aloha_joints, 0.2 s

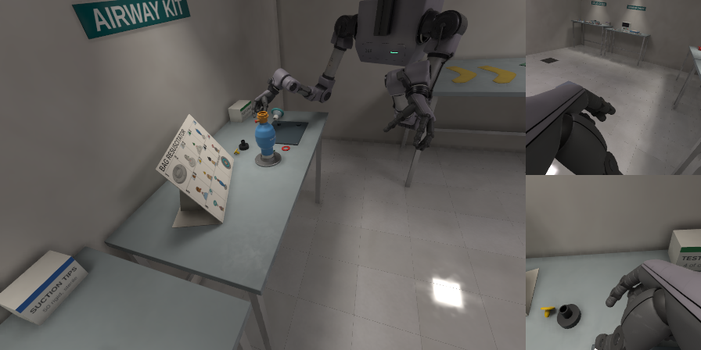R joints 8 15 114 -5 -83 91, 540 -378 132, 55 32 -77, 29 -94 -19, 22, tips 15 21 125, 23 72 126, 5 44 74, -11 40 66, -27 37 59. L joints 15 0 127 -25 -93 76, 518 341 243, 64 -19 -74, -28 -96 0, 96, tips 15 12 123, 26 -105 124, 5 -106 125, -16 -106 122, -40 -102 103. Torso joints 399. Base. Camera 1248 622 654, -45 -66 -60, -77 63 -12
[0.266, 0.001, 2.209, -0.443, -1.616, 1.320, 1.00, 0.015, 0.012, 0.123, 0.026, -0.105, 0.124, 0.005, -0.106, 0.125, -0.016, -0.106, 0.122, -0.040, -0.102, 0.103, 0.144, 0.258, 1.986, -0.091, -1.455, 1.591, 0.23, 0.015, 0.021, 0.125, 0.023, 0.072, 0.126, 0.005, 0.044, 0.074, -0.011, 0.040, 0.066, -0.027, 0.037, 0.059, 0.399, 0.000, 0.000, 0.000]

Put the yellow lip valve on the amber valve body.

[0.267, 0.002, 2.208, -0.443, -1.616, 1.320, 1.00, 0.015, 0.012, 0.123, 0.026, -0.105, 0.124, 0.005, -0.106, 0.125, -0.016, -0.106, 0.122, -0.040, -0.102, 0.103, 0.187, 0.243, 1.936, -0.092, -1.428, 1.444, 0.14, 0.015, 0.027, 0.125, 0.023, 0.067, 0.126, 0.005, 0.044, 0.074, -0.012, 0.040, 0.066, -0.027, 0.037, 0.059, 0.399, 0.000, 0.000, 0.000]
